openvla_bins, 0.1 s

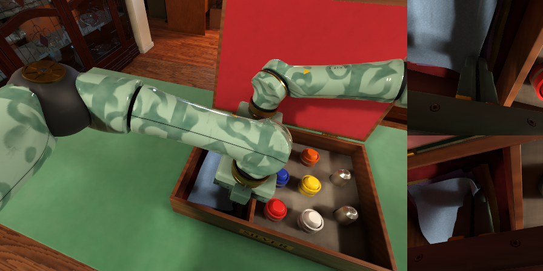R 131 17 572, -9 63 78, 94 31 -14, 2. L 71 145 457, -10 62 78, 94 32 -14, 2. Base. Head -6 49. Camera 490, 0 -66 -75

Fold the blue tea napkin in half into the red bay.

129 128 128 128 128 128 0 129 128 128 128 128 128 0 128 128 128 128 128
